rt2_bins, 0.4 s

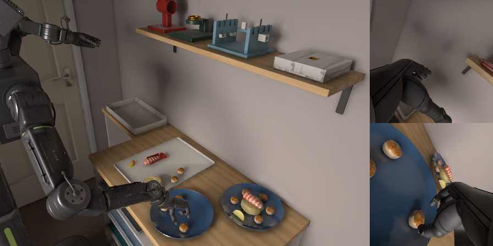R 432 -518 54, 3 -37 -93, 99 -14 9, 28, tips 13 12 105, 13 67 106, 5 36 62, -8 34 55, -17 33 50. L 468 180 605, 76 -54 -36, -54 -84 11, 81, tips 13 10 103, 18 -89 104, 3 -89 105, -11 -90 102, -24 -88 86. Base. Camera -47 -1069 903, 57 66 -49, 76 -64 3

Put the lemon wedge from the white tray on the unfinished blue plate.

0 133 197 149 136 131 154 168 128 128 128 128 128 128 128 128 128 128 128 128 128 128 128 128 128 128 128 128 128 0 128 128 128 128 128 128 128 128 128 128 128 128 128 128 128 128 128 128
